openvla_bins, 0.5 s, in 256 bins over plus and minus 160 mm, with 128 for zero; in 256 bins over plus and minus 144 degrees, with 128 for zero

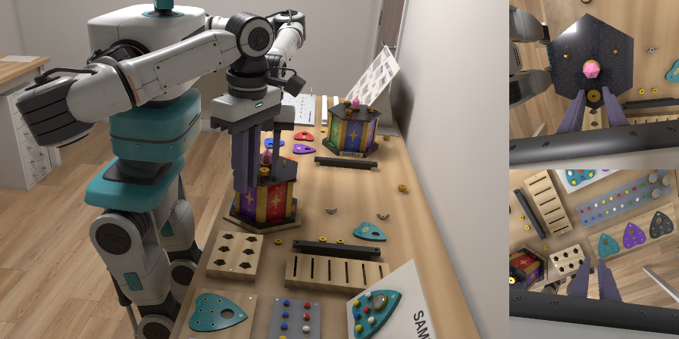R -17 23 815, -3 89 46, -62 34 -71, 16. L 25 0 1146, -3 89 46, 100 6 -4, 34. Base. Camera 683, 4 -89 -46

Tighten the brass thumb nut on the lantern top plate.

128 128 128 128 128 128 31 128 128 128 130 81 104 68 128 128 128
